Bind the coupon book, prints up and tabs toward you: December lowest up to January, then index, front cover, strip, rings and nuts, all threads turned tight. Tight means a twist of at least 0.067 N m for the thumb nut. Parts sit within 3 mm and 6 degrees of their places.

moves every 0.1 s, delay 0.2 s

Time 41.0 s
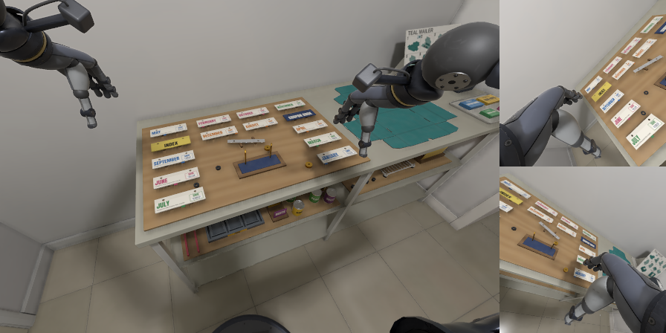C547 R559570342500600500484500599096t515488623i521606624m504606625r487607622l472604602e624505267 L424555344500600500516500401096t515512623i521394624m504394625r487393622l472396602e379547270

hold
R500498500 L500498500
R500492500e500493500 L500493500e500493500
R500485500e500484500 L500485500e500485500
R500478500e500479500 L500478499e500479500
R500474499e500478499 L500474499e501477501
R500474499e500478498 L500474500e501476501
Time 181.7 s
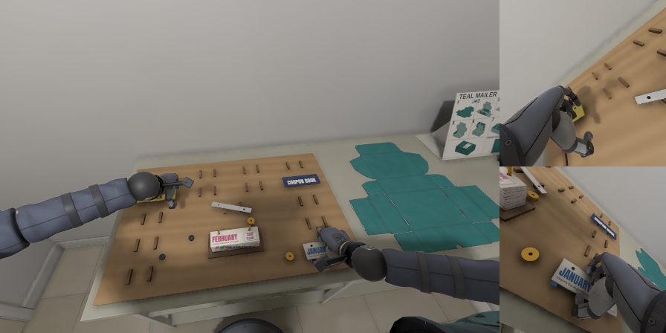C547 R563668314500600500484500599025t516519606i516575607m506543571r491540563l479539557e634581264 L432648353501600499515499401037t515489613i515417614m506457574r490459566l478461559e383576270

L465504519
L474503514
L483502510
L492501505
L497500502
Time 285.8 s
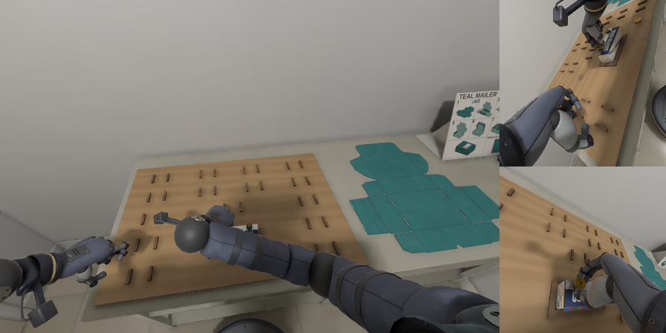C547 R478648320500600500529500596016t514532624i524564625m506562624r490543556l478542551e547623283 L415640289500600500449500414018t517476606i517430608m506456574r490459566l479461560e368551209

Rt503513496i499494498m500494497
R500500500500499500500t501502500i500499500m500499500
Rt500499500i500501500m500501500
R500500500500498500500t500498500i500502500m500502500
Rt500497500i500504500m500503500
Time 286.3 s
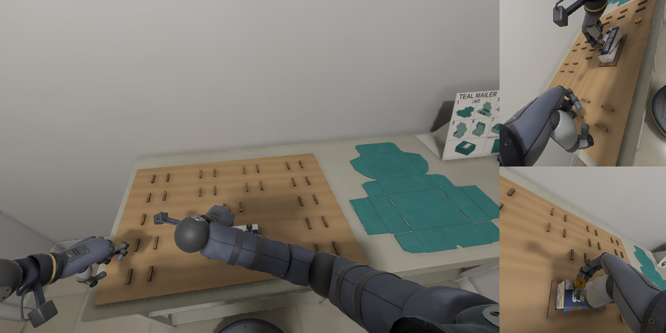C547 R478648320500600500528500596018t514531624i524565625m506563625r490543556l478542551e547623283 L415640289500600500449500414018t517476606i517430608m506456574r490459566l479461560e368551209

R500500500501498500500t501493500i500507500m500506500r500499501l500499501
R500500500501496500500t501493500i500505500m500507500r500497503
R501499500500489500500t501494500i500502500r500498506l501498505
R501499500499472500500l501499504e529495513
R500500500500456500500t500499500
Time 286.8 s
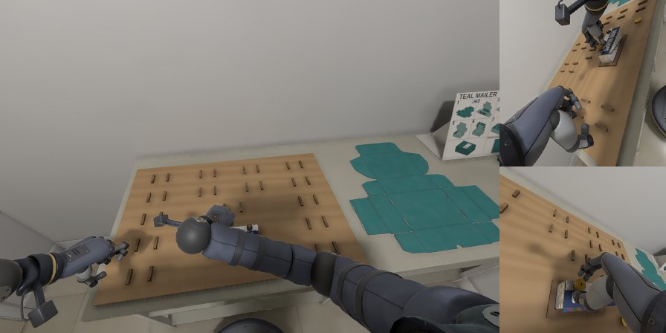C547 R478648320500600501522499597032t515523624i524572625m506570625r490540558l478541552e550622284 L415640289500600500449500414018t517476606i517430608m506456574r490459566l479461560e368551209

R501500501500447501500r500500502l500500502
R501500500499445501500r500500502e551478524
R501499500500445500500l500500502
R500499500500445500500r500500502
R500499500499446501500r500500502l501500502
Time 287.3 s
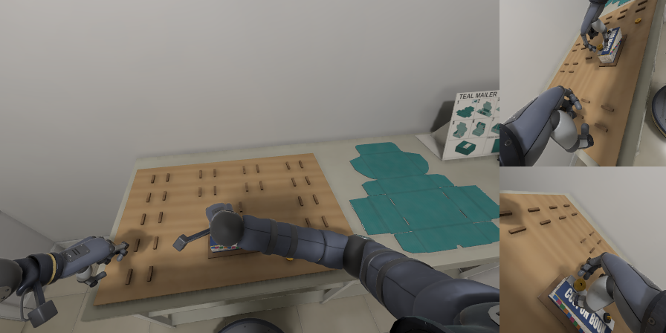C547 R477648320501600500442500582035t515522624i524571625m506572625r490540563l478539557e573613296 L414640289500600500449500414018t517476606i517430608m506456574r490459566l479461560e367551209

R500499500499447501500r500500502
R500499501499450501500
R500499501499452501500l500500501
R500499501499452501500e485475522
R499499501499452501500
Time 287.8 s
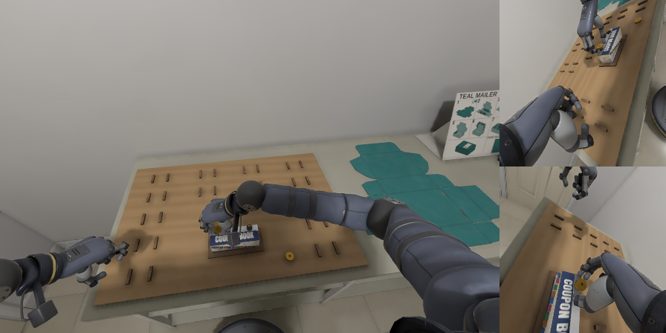C547 R478648320501600501400501501035t515522624i524571625m506572625r490540566l479539559e579597310 L415640289500600500449500414018t517476606i517430608m506456574r490459566l479461560e367551209

R499499501499451500500
R499500499500448500500
R500500500500446501500t500504500i500496500m500496500
R500500500500445500500
R500499500500454500500t500504500i500496500
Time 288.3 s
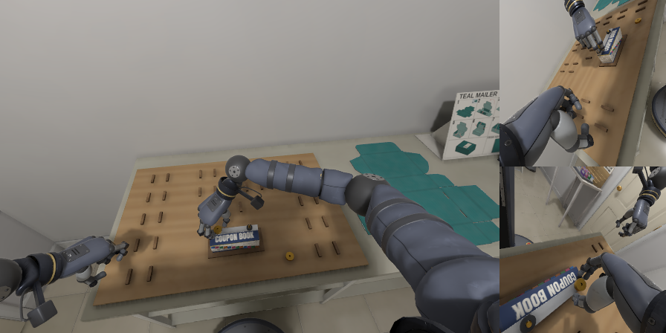C547 R478648320500600501438500421035t515522624i524571625m506572625r490540566l478539559e561590316 L415639289500600500449500414018t517476606i517430608m507456574r490459566l479461560e368551209

R499499500500474500500t500503500i500496500m500496500
Rt500503500i500496500
R502501500t500503500i500496500m500496500
Rt500503500i500496500m500496500
Rt500499500i500496500
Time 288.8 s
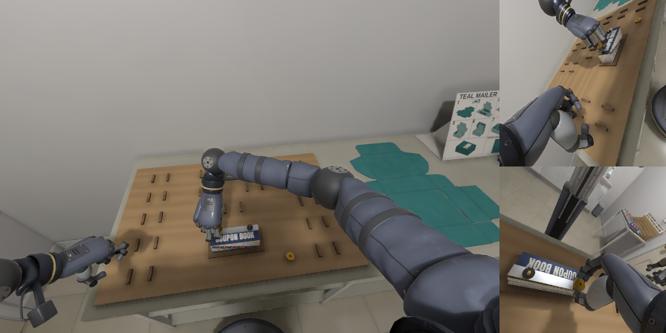C547 R478647321499600500486500401023t515527624i524564625m506566625r490540566l478539559e549587317 L415639289500600500449500414018t517476606i517430608m506456574r490459566l479461560e368551209

R500500500500507499500i500501500m500496500e506498501
R500500500500524499500m500496500
R500500501500538500500m500496500
R502501500500544501500t501503500i500498500m500499500
R502500500500539501500t502512498i499493499m500496498r500500498l500500499e538507495
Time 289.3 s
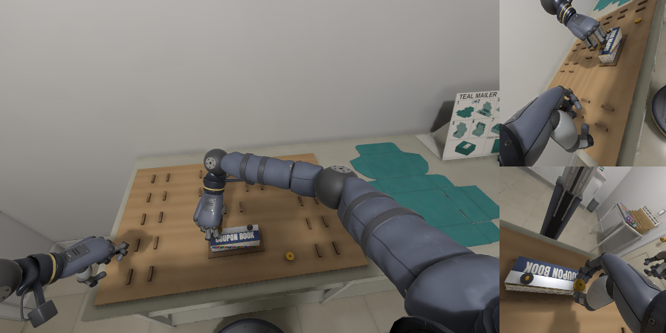C547 R478648320501600500472500404021t514526624i524564625m506561625r490540566l478539559e553588317 L415640289500600500449500414018t517476606i517430608m507456574r490459566l479461560e368551209

R501500500500522501500t503521494i498490497m500492496r500500497l501500497
Rt503522492i498490496m499488494
R498500500500501500500t504519494i499492497m499489495r500500497
Rt504520494i499491497m499488495r500500497l501500498
R500499500l501500498
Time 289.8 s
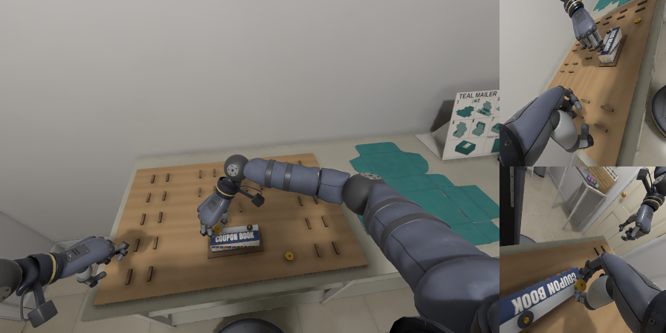C547 R478648320500600500429500430017t513529624i523561625m506562625r490540563l479539557e567591316 L415640289500600500449500414018t517476606i517430608m506456574r490459566l479461560e368551209

Rt504520493r500500497l500500498
Rl500500498
Rt502512496i499495498m500493497l500500499
R500500500t500502500i500499500m500499500r500500501l500500501
R500500500500499500500t500499500i500501500m500501500
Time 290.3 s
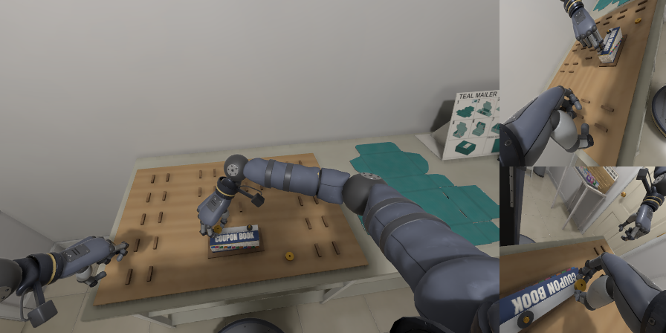C547 R478648320500600500429500430016t514529624i524560625m506562625r490540560l479540554e567591315 L415640289500600500449500414018t517476606i517430608m507456574r490459566l479461560e368551209

Rt500498500i500503500m500502500
R500500500500499500500t500497500i500504500m500503500
R500500500500498500500t501495500i500508500m500508500r500500501l501500501
R500500500500497500500t501495500i500508500r500500502l500500502
R500500500500494500500t501497500
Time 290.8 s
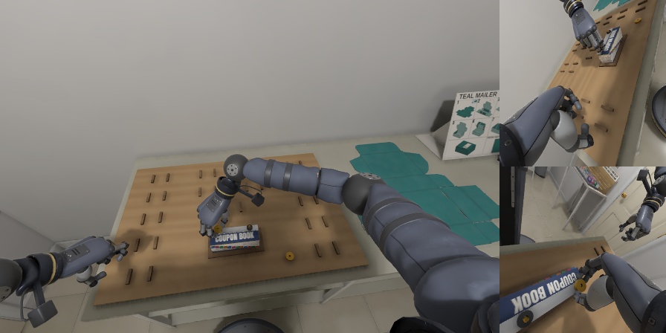C547 R478648320500600500430500429024t513526624i524564625m506565625r490540561l479540555e566591316 L415640289500600500449500414018t517476606i517430608m506456574r490459566l479461560e368551209

R500499500500491500500t501506501i499497501m500495500r500500504l500500504
R501499500500489500500t501506501i499497501m500495500
R500500500500489500500t501506500i500496500m500495500
Rt500506500i500494500m500494500
Rt500506500
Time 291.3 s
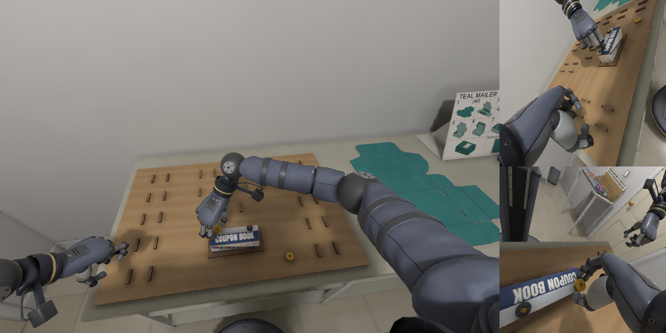C547 R478648320499600500439500421026t515526625i524568626m506567626r490540565l479539559e563590316 L415640289500600500449500414018t517476606i517430608m506456574r490459566l479461560e368551209

Rt500500499i500495500m500494500
Rt500504499i500498500m500498499
Rt501514496i499495498m500494497r500501499l500500498
R500500500500506500500t502523493i498492497m500491495r500500497
R500500500500521500500t502526491i498489496m500489495l501500497
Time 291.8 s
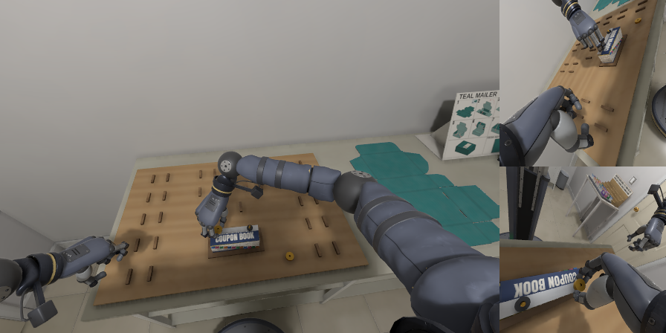C547 R478648320500600500444500417020t515528625i524563626m506562626r490540566l479539560e561590316 L415640289500600500449500414018t517476606i517430608m506456574r490459566l479461560e368551209

R501500500500535500500r500500497
R501500500500540500500r500500497l501501498e534502493
R500500500500535500500t507523492m499488495r500500497l501500498
R499499500500520500500t511523492r500500497l500500498
hold
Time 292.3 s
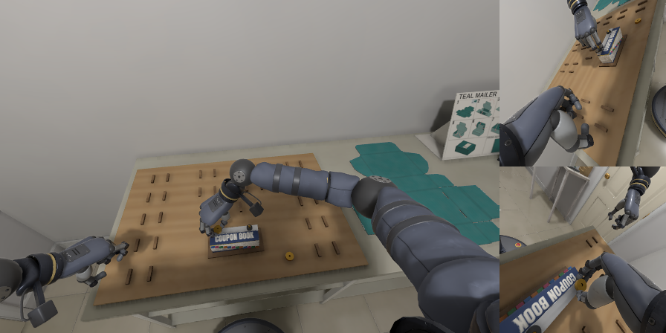C547 R477648321500600500409500458015t507531624i524560625m507563625r490540561l479540556e574592314 L414640289500600500449500414018t517476606i517430608m507456574r490459566l479461560e367551209

Rt515524492m499487494r500501497l500500498
hold
Rt516524492l500501498
Rt510515496i499495498m499492497l500500499
Rt500503500i500498500m500499500r500500501l500500501
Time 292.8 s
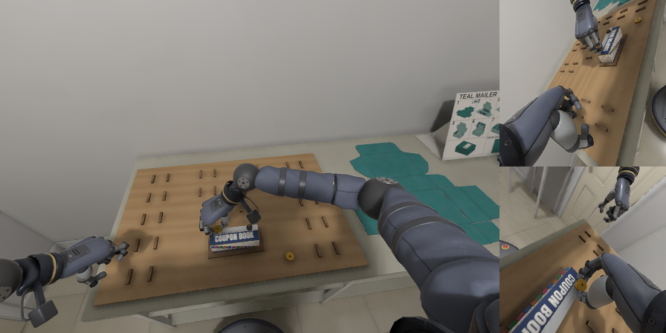C547 R478648320500600500407500463016t509531624i524561625m507563625r490541558l479540553e575592313 L415640289500600500449500414018t517476606i517430608m506456574r490459566l479461560e368551209

R500500500t497499499i500500499m500502500
Rt498498500i500502500m500503500
Rt499498499i500504500m500504500
Rt501495500i500506500m500506500r500500501l500500501
Rt504491500i499511500m500509500r500500503l500500502
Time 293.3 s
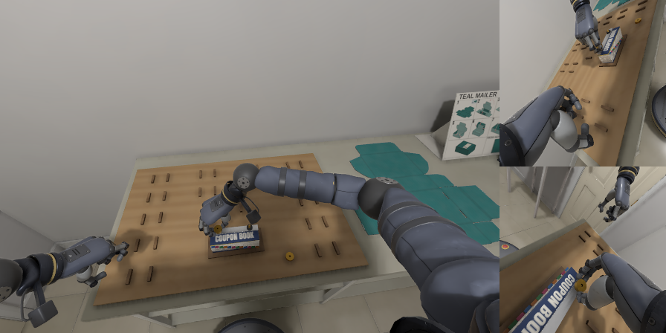C547 R478648320500600500407500463021t508528624i524563625m507565626r490541559l478540554e575592313 L415640289500600500449500414018t517476606i517430608m506456574r490459566l479461560e368551209

Rt506492500r500500504
Rm499504500r500500504l500500502
Rt503498500r499501503l500500502
Rt502500501r500500502
Rr500500502l500500502
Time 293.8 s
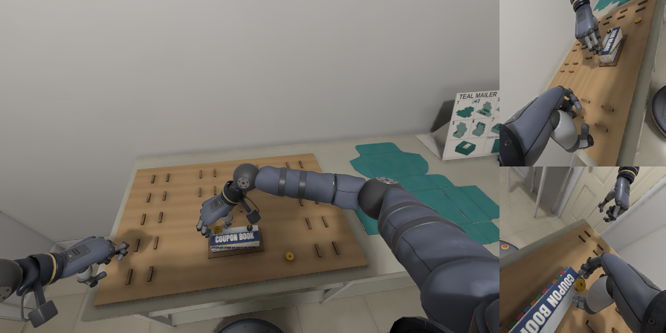C547 R478648320500600500407500463040t514519624i523574625m506574626r490541564l478540557e575592313 L415640289500600500449500414018t517476606i517430608m507456574r490459566l479461560e368551209

hold
Rr500500502
Rl501500501
Rl501499501
hold
hold
hold
R501500500
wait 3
R500492500
R500484500
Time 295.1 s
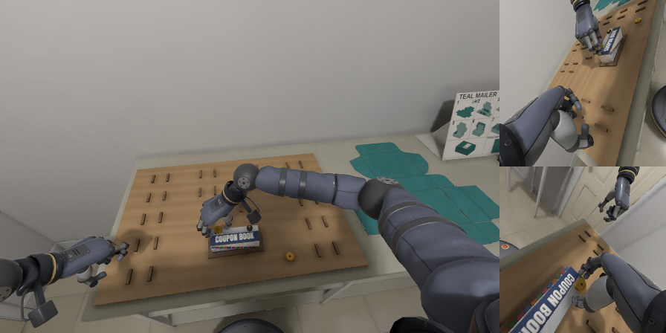C547 R478648320500600500407500463040t515519625i523574625m506574626r490541566l479539559e575592313 L415640289500600500449500414018t517476606i517430608m506456574r490459566l479461560e368551209

R500481500
R501483500
R501489500
hold
hold
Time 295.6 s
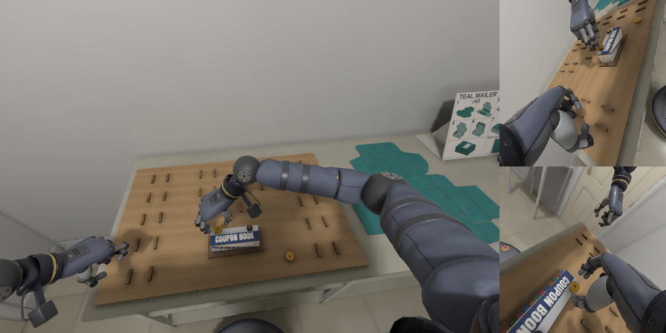C547 R478640321500600500407500464040t515519625i523574625m506574626r490541566l479539559e576589315 L415640289500600500449500414018t517476606i517430608m506456574r490459566l479461560e368551209

hold
R507502498
R516503496
R527506493500501500500
R536507491
R545510489500501500500
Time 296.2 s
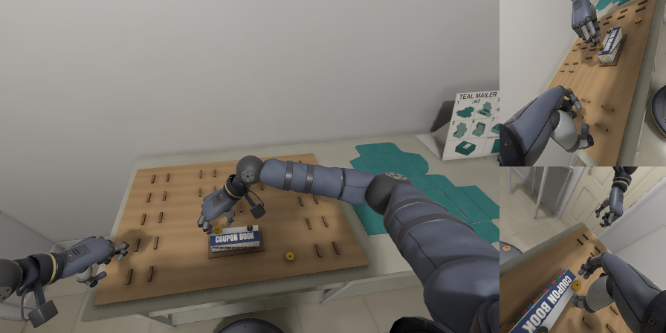C547 R483641320500600500407500464040t515519625i523574625m506574626r490541566l479539559e583589313 L415640289500600500448500414018t517476606i517430608m506456574r490459566l479461560e368551209

R550510488e546495479
R552511487500501500500e547493475
R553511487e546491472
R553512486499501500500e543489470
R551511487500501500500
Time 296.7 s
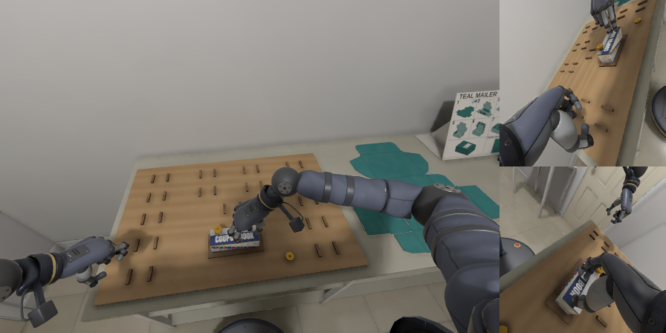C547 R507646314500600500406500466040t515519625i523574625m506574626r490541566l479539559e607587301 L415640289500600500448500414018t517476606i517430608m506456574r490459566l479461560e368551209

R545510489500501499500
R538508491500501499500
R528506493
R520504495
R510502497
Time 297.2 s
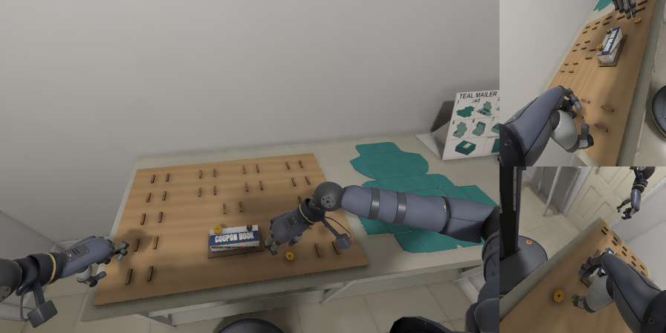C547 R531651309500600501405500467040t515519625i523574625m506574626r490541566l479539559e623580288 L415639289500600500449500414018t517476606i517430608m506456574r490459566l479461560e367551209

hold
hold
hold
hold
R500508500
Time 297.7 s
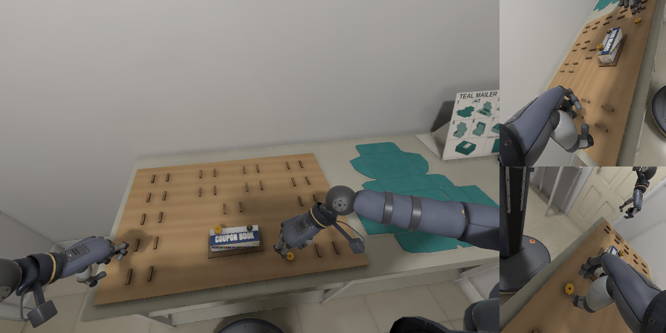C547 R535652308500600500406500467040t515519625i523574625m506574626r490541566l479539559e625579286 L415639289500600500449500414018t517476606i517430608m506456574r490459566l479461560e368551209

R500516500
R500523500
R500526501
R500524500
R500518500
